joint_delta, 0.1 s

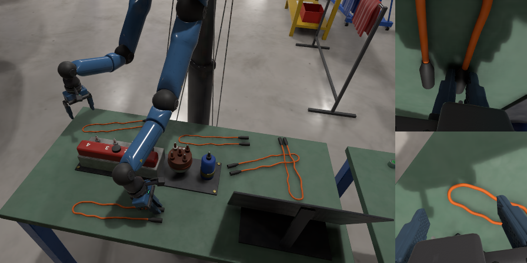R joints -24 28 79 0 -106 102, 554 -5 102, 1 1 -100, -98 -21 -1, 94. L joints 36 37 45 -24 -90 -71, 451 600 17, -34 25 -91, -59 -81 0, 17. Torso joints 787. Base. Camera 618 1104 930, -40 -60 -70, -85 53 3

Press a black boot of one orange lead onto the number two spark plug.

R500501498500500500500 L500501495500503501483 B500500500
